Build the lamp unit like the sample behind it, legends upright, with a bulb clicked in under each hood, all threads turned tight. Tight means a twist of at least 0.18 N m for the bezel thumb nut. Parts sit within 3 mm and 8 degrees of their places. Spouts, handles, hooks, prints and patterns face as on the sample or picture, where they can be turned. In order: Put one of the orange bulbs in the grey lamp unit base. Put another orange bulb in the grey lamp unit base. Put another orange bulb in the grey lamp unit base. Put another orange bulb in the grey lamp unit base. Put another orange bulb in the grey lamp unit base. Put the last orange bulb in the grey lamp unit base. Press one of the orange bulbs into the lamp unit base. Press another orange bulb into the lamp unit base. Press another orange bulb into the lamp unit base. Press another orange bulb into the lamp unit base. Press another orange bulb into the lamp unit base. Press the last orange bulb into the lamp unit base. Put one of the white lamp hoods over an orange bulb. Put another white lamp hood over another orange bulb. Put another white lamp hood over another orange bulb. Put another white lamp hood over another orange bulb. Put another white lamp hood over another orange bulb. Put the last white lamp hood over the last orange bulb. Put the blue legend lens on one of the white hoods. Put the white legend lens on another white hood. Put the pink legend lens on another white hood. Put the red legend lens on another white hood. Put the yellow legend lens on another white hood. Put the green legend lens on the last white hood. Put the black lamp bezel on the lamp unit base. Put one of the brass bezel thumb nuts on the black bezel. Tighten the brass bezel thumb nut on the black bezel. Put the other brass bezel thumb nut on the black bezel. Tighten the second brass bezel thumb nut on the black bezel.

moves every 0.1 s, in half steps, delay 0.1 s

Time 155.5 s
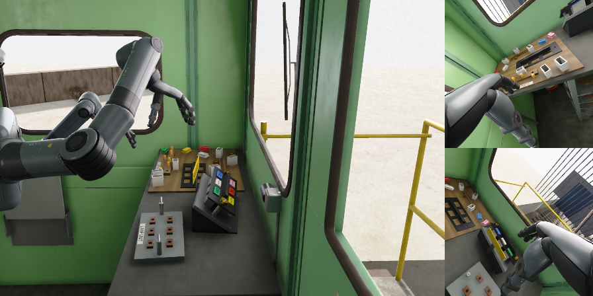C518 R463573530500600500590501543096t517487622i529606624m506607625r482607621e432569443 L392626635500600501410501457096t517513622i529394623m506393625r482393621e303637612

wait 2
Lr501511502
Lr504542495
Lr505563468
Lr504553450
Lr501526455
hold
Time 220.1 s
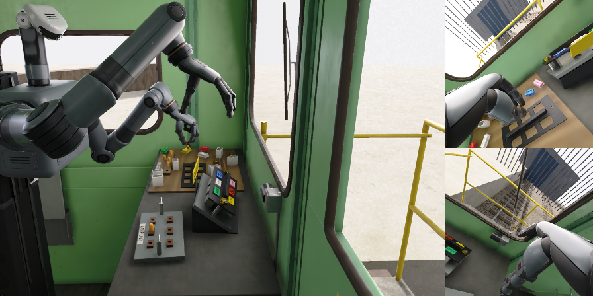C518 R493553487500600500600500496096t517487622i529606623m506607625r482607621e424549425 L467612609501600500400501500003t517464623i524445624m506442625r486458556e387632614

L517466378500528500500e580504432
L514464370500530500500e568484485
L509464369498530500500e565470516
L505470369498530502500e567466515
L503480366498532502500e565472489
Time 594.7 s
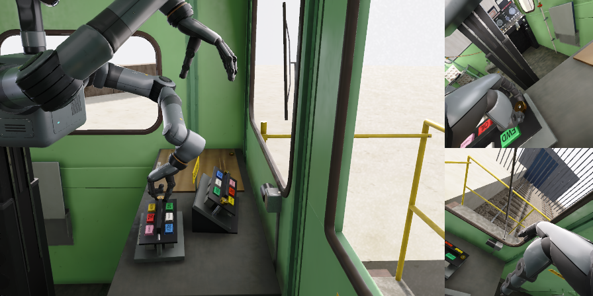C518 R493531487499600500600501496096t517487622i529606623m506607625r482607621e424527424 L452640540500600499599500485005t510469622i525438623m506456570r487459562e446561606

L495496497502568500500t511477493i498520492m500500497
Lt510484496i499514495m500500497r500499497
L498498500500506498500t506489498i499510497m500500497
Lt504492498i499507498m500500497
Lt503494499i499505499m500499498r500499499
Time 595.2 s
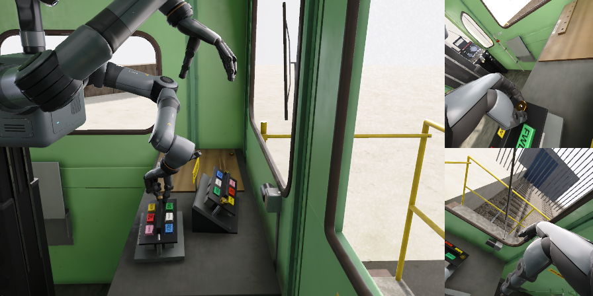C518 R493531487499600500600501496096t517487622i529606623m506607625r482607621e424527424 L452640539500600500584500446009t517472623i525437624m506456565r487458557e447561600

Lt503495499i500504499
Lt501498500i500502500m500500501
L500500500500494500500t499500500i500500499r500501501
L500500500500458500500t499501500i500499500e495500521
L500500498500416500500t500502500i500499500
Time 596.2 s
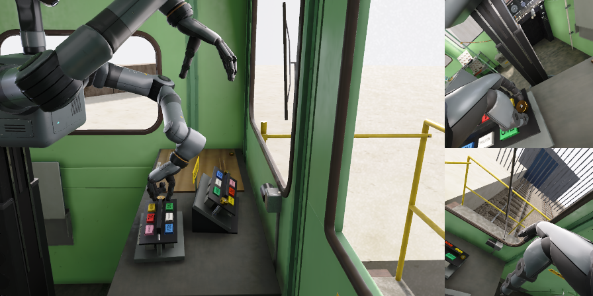C518 R493531487499600500600501496096t517487622i529606623m506607625r482607621e424527424 L452640539500600501590499544016t516477624i525431625m506456565r487459558e438562622

L502500502498394500500
L500500500498430500500m500500503r500500503
L498500500498472500500t500499500i500499500m500500504r500500504
Lm500500505r500500505
Lm500500505
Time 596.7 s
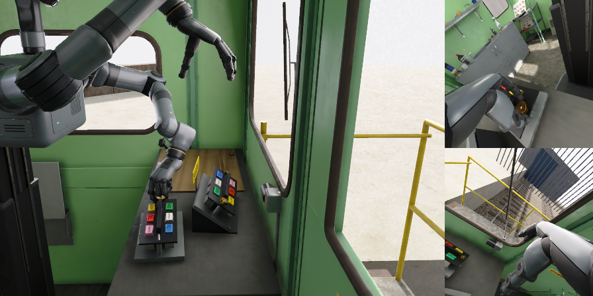C518 R493531487499600500600501496096t517487622i529606623m506607625r482607621e424527424 L453640539499600500547500588017t517478624i525432625m506457569r487459561e431560633

Lr500500503
Lm500499502
Lt500495500i500504500
Lr500500501
Lt500495500
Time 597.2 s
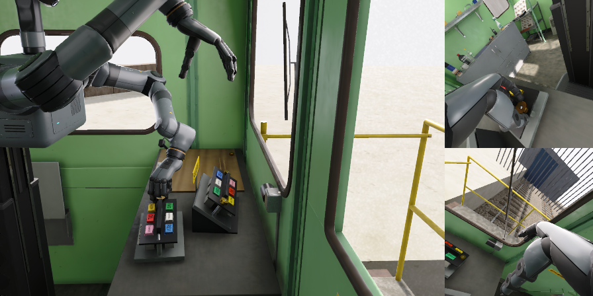C518 R493531487499600500600501496096t517487622i529606623m506607625r482607621e424527424 L453640539500600500547500588014t517475624i525432625m506456575r487460566e431560633

Lt500501500i500504500
Li500504500
hold
Lt500494499i500503499
Lt501482495i499512495m500500498r500500498
Lt503472491i498522491m500500497r500500497
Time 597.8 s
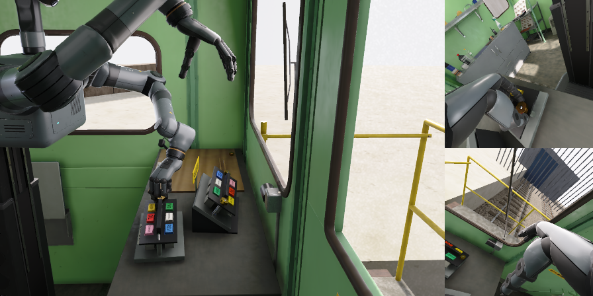C518 R493531487499600500600501496096t517487622i529606623m506607625r482607621e424527424 L453640539500600500547500588012t517476624i525437625m506456575r487460567e431560633

Lt504469489i498525488
L500500498500502500500i498526488m500500497r500500497
L500500498500508500500m500500497r500500497
L500500498500516500500m500500497
L500500498500524500500m500500497r500500497
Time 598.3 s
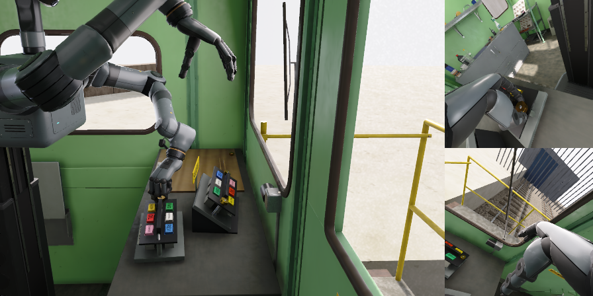C518 R493531487499600500600501496096t517487622i529606623m506607625r482607621e424527424 L453640539500600500550500586008t515472623i525438624m506456570r487460562e431560632

L500500498500528500500
L500500498500530500500m500500497r500500497
L500500498498530500500e519498477
L500500498498530500500t506472489m500500497r500499498
L500500498500530500500
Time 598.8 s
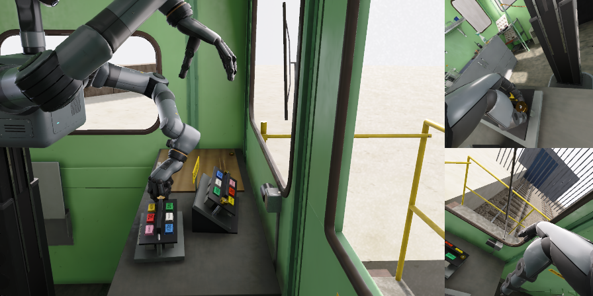C518 R493531487499600500600501496096t517487622i529606623m506607625r482607621e424527424 L452640539500600500569500573008t515472623i525438624m506456566r487460559e435561628

L499500496500530500500
L500500498500530500500m500499498r500499499
L500500498500530500500
L500500498500530500500
L500498498500530500500
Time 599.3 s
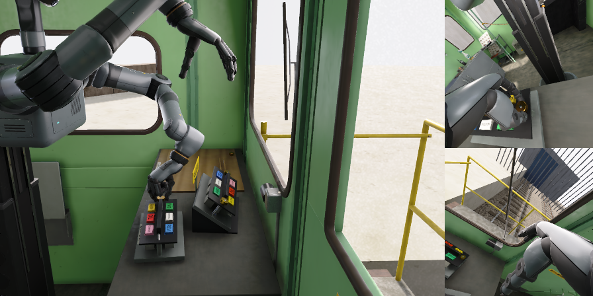C518 R493531487499600500600501496096t517487622i529606623m506607625r482607621e424527424 L452640539500600500586500551008t516471623i525438624m506455563r487458557e438562622

L500498498500530500500
L500500498500530500500
L498500498500530500500
L498498498500530500500
L500498498500526500500
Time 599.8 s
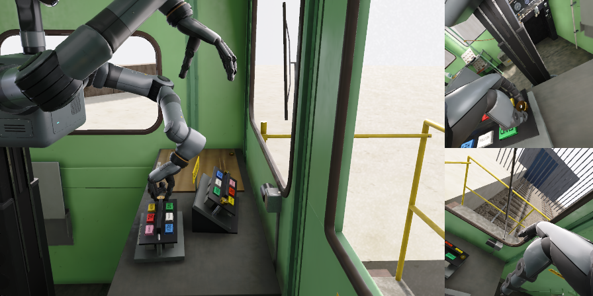C518 R493531487499600500600501496096t517487622i529606623m506607625r482607621e424527424 L452640539500600500597500524009t517472623i525438624m506455563r487458557e442562615

L500500498500518500500
L498500500500514500500e508492489
L498498500500512500500
L500500500500510500500
L500500500500510500500
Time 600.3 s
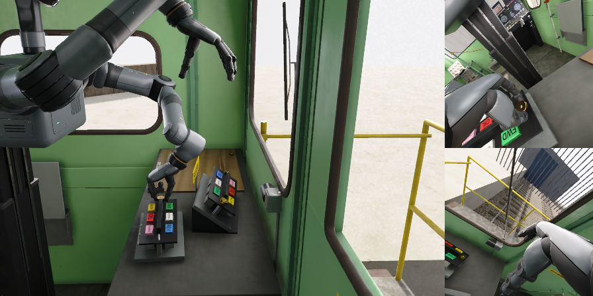C518 R493531487499600500600501496096t517487622i529606623m506607625r482607621e424527424 L452640539500600500600500510009t518472623i525438624m506455563r487458557e443562612

L498498500500514500500
L498500500500522500500
L500500500500524500500
L500498500500520500500
L500500500500514498500
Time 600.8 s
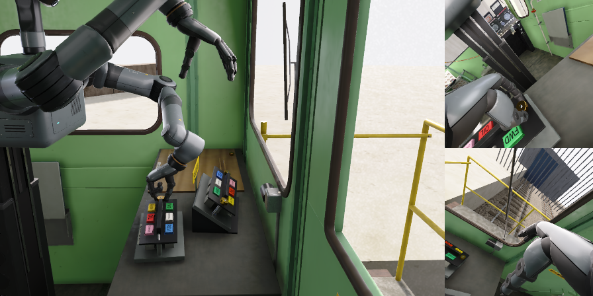C518 R493531487499600500600501496096t517487622i529606623m506607625r482607621e424527424 L452640539499600500600501494009t519472623i525437624m506455563r487458557e445562608

L500500500500512498500
L500498500500510500500
L500498500502510500500
L500500500500514500500
L500498500500522500500
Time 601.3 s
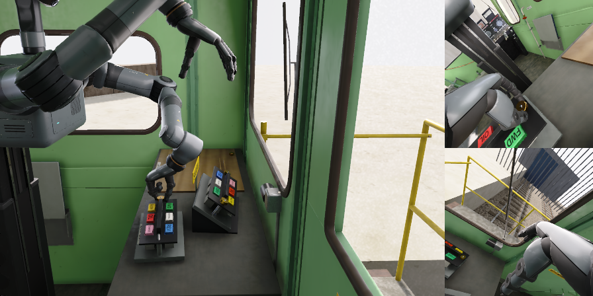C518 R493531487499600500600501496096t517487622i529606623m506607625r482607621e424527424 L452640539500600500599500486009t518472623i525437624m506455563r487458557e445562607

L500498500500524500500t502472490r500499499
hold
hold
L500500500500498500500t501477493i498522491
L500500500500488500500t500491498i499509497
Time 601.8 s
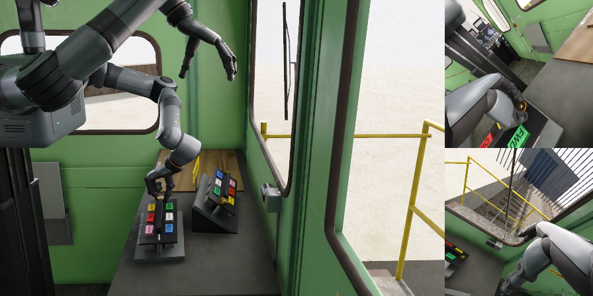C518 R493531487499600500600501496096t517487622i529606623m506607625r482607621e424527424 L452640539500600500596500473009t518472623i525437624m506455563r486457556e446562605

L500500500500448498500t500501500i500499500e489498534
L502500498500406498500
L502500500500384500500t501502500i500498500
L502500502500380502500t502502500i500499500e452498591
L503502504500380500500t502503500i500497500
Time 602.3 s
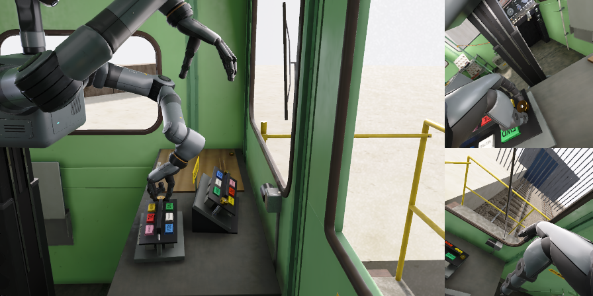C518 R493531487499600500600501496096t517487622i529606623m506607625r482607621e424527424 L452640539500600501591499542013t517474624i525434625m506455563r486457556e439562621

L502502502500388500500
L500500500498428500500
hold
L500500498498496500500t499501500m500501505r500502504
Li500499500m500502507r500501505
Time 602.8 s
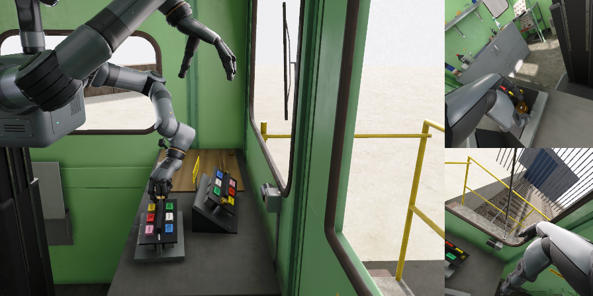C518 R493531487500600500600500496096t517487622i529606623m506607625r482607621e424527424 L453640539500600500547500588017t519477624i525432625m506455563r486457556e431560633

L500500500500500500500t498497500i500502500m500501511r500502510
Lt499495500i500504500
Lt499495500
Lt499500500i500504500
Lt500501500i500505500
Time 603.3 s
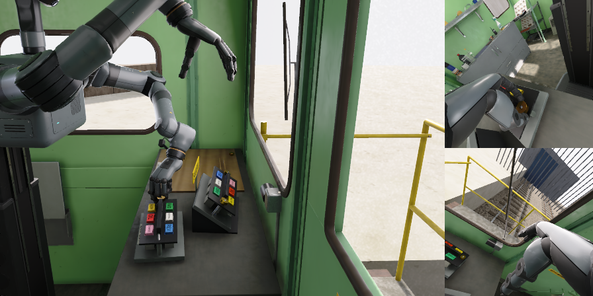C518 R493531487499600500600501496096t517487622i529606623m506607625r482607621e424527424 L453640539500600500547500588013t517475624i525435625m506456574r487459566e431560633

Lt501494499i500505499
Lt502481495i499514495m500500498r500500498
Lt503471490i498523489m500500497r500500497
Lt503469489i498526488
L500500500500506500500t504469489m500500497r500500497
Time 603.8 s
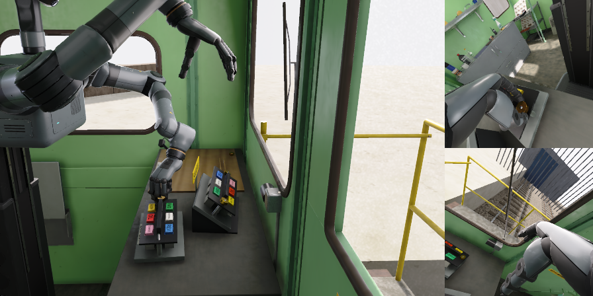C518 R493531487499600500600501496096t517487622i529606623m506607625r482607621e424527424 L453640539499600500547500588010t516473623i525437624m506456572r487459564e431560633

L500500498500514500500t504470489m500500497r500500497
L500500498500522500500i498526488m500500497e514496486
L500500498500526500500m500500497r500500497
L501500496500522498500
L501500494500514498500m500500497r500499497
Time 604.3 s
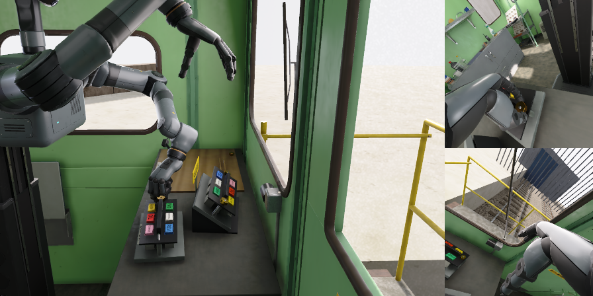C518 R493531487500600500600500496096t517487622i529606623m506607625r482607621e424527424 L452640540499600500558500581008t516472623i525438624m506456569r487459561e433560630

L501500496500512500500
L501500496500512500500m500500497r500499498
L501500496500510500500
L501500494498512500500
L501500496498520500500m500499499r500499499
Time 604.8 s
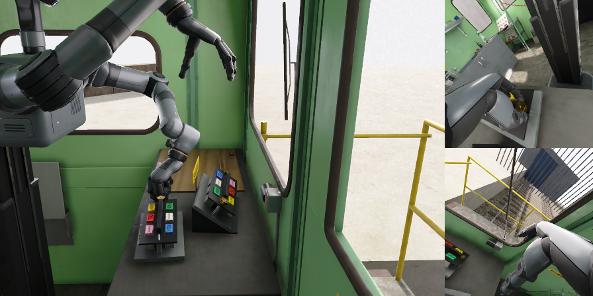C518 R493531487499600500600501496096t517487622i529606623m506607625r482607621e424527424 L452640539500600501567500575009t516472623i525438624m506456565r487458557e434560628

L501500496500526500500
L501500496500530500500
L499500496500530500500
L499500496500530500500
L500500498500530500500
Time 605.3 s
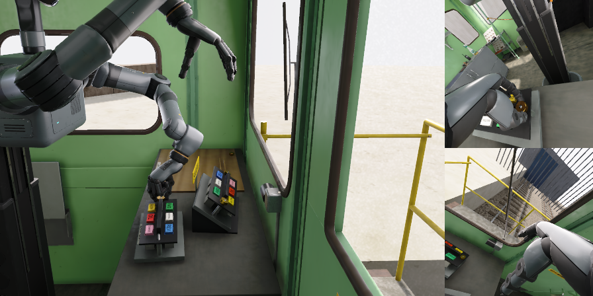C518 R493531487499600500600501496096t517487622i529606623m506607625r482607621e424527424 L452640539500600500583500556009t517472623i525438624m506455564r486457557e438562622

L500500498500532500500
L498500500500530500500
L498500500500524500500e513494482
L500500500500516500500
L500500500500512500500
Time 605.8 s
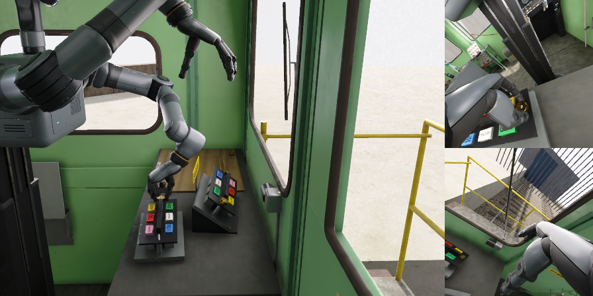C518 R493531487499600500600501496096t517487622i529606623m506607625r482607621e424527424 L452640539500600500594500535009t519472623i525438624m506455564r486457557e441562617

L500500502500498500500
Lt500471489
hold
L500500500
hold
Lt499479494i498519493
Lt500494499i500506499
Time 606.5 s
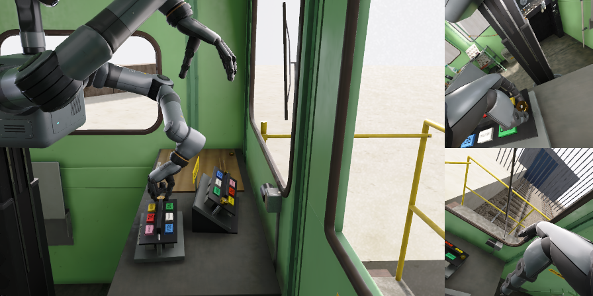C518 R493531487499600500600501496096t517487622i529606623m506607625r482607621e424527424 L452640539500600500593500536010t519473623i525437625m506455564r486457557e441562618

Lt500501500i500499500
Lt500501500i500499500
Lt500502499i500499499
Lt500502500i500498500
Lt499506500i500494500m500501502r500501502
Lt499507500i501492500m500500506r500501505
Lt498507500m500500506r500501505
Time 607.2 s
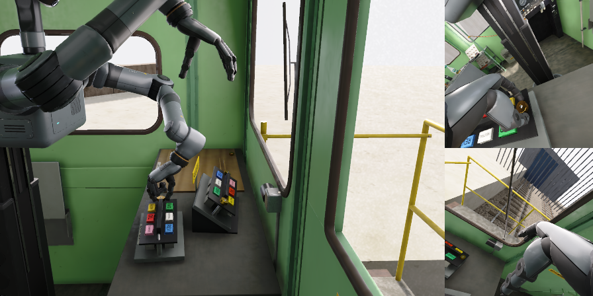C518 R493531487499600500600501496096t517487622i529606623m506607625r482607621e424527424 L452640539500600500594500535019t518479623i526430625m506456566r487458558e441562618

Lt498504500i500497500m500500506r500501505
L500496500t499500500m500500505r500501505
L500478502t499498500m500501505r500501504
L501456506t500498500r500501503
L507434519
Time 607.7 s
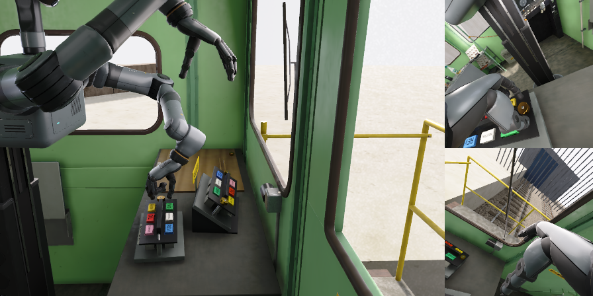C518 R493531487499600500600501496096t517487622i529606623m506607625r482607621e424527424 L452635539500600500594500535022t517481623i526427625m506456574r487460566e441560619

L512422539500494500500r500500501
L520422560500478500500e471446561
L526430575500462500500
L527442577500452502500
L524456575500446502500
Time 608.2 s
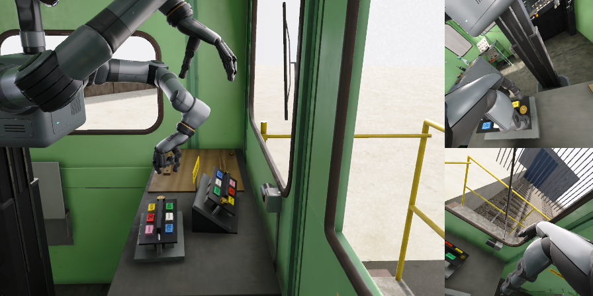C518 R493531487499600500600501496096t517487622i529606623m506607625r482607621e424527424 L457618553501600500585499553022t517480623i526427625m506456575r487460567e435549631

L526464573500442500500
L526472573500442500500
L526480575500442502500
L527486577500442502500e435458537
L527494579500442500500
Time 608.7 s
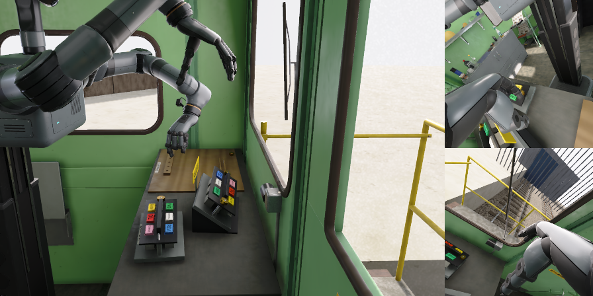C518 R493531487499600500600501496096t517487622i529606623m506607625r482607621e424527424 L465609575500600500541500591022t517480623i526427625m506456575r487460567e414536649

L529498578502442500500
L529500578502442500500
L529500578500442500500
L527502579500442500500
L527504579500442500500
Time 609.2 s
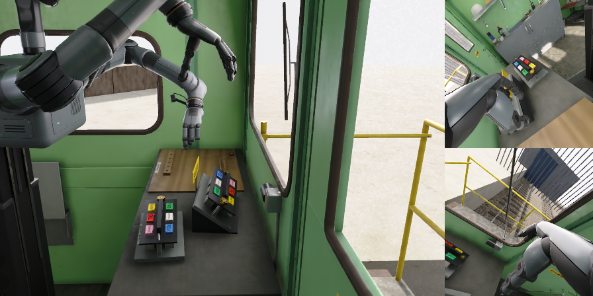C518 R493531487499600500600501496096t517487622i529606623m506607625r482607621e424527424 L472609594500600500493500600022t517480623i526427625m506456575r487460567e401530654

L527504579502442500500
L529504578502442500500
L527504579500442500500
L527504579500442500500
L527506579502442500500
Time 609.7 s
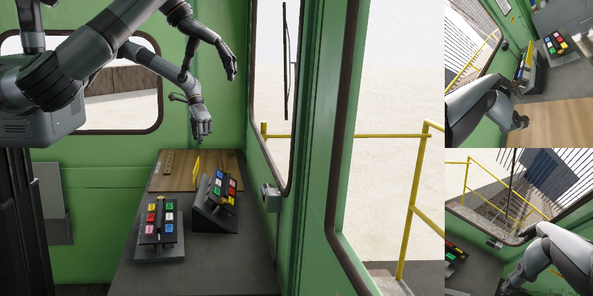C518 R493531487499600500600501496096t517487622i529606623m506607625r482607621e424527424 L480610615499600500442500582022t517480623i526427625m506456575r487460567e391524655

L529504578502442500500
L529504578502442500500
L527504581502442500500
L527504579502440498500
L527504579502440498500
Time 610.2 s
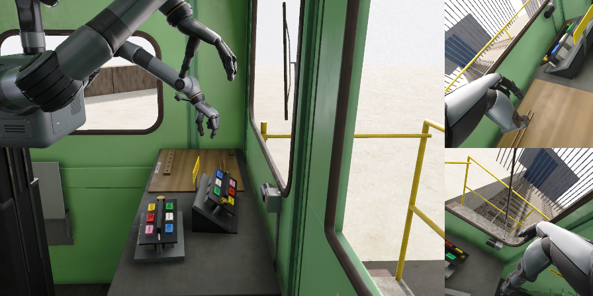C518 R493531487499600500600501496096t517487622i529606623m506607625r482607621e424527424 L488611639500600500406500535022t517480623i526427625m506456575r487460567e387522655

L529504578502442500500
L529506578502442500500
L529506578502442500500
L529504578502442500500
L529502578502440498500
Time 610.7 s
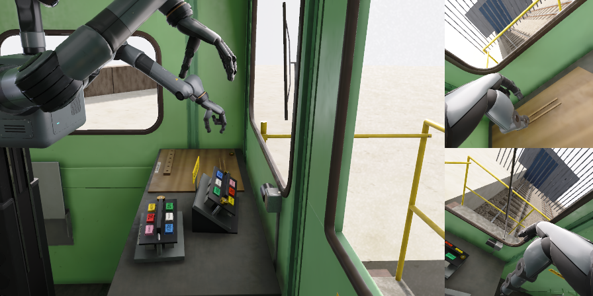C518 R493531487499600500600501496096t517487622i529606623m506607625r482607621e424527424 L496612660499600500402499482022t517480623i526427625m506456575r487460567e390526656

L529504580502440498500e530524499
L529504578502442500500
L531502578502442500500
L530506584502440500500
L532506588502444500500
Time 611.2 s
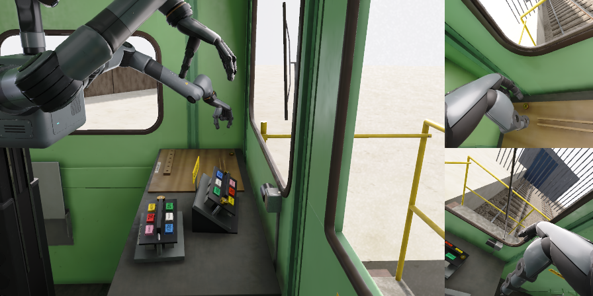C518 R493531487499600500600500496096t517487622i529606623m506607625r482607621e424527424 L502613679500600500422500438022t517480623i526427625m506456575r487460567e397532655

L532510588500458502500
L529518578500472502500
L521526553
L513528528502496500500
L504518512
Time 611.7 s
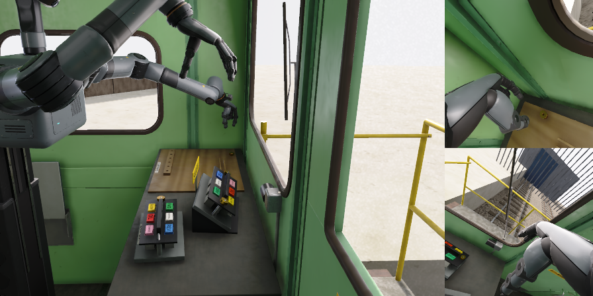C518 R493531487499600500600501496096t517487622i529606623m506607625r482607621e424527424 L510618699500600499442499418022t517480623i526427625m506456575r487460567e411544650

hold
hold
hold
hold
hold
L502500498
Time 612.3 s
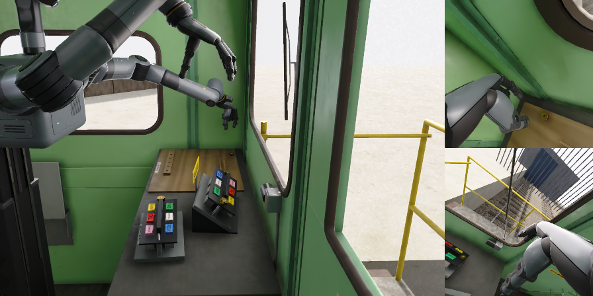C518 R493531487499600500600501496096t517487622i529606623m506607625r482607621e424527425 L510619700500600500442500418022t517480623i526427625m506456575r487460567e413546650

hold
L502498498
hold
hold
hold
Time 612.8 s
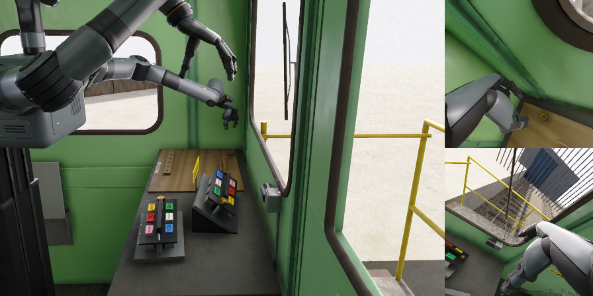C518 R493531487499600500600501496096t517487622i529606623m506607625r482607621e424527425 L510619699500600500442500418022t517480623i526427625m506456575r487460567e413546649

R500504500 L500506500
R500516500e500516500 L500516500e502514500
R500532500e500532500 L500532500e500530500
R500546500e500546500 L500544500e500544500
R500554500e497548496 L500554500e502550500
R500552500e497548496 L500552500e502548500
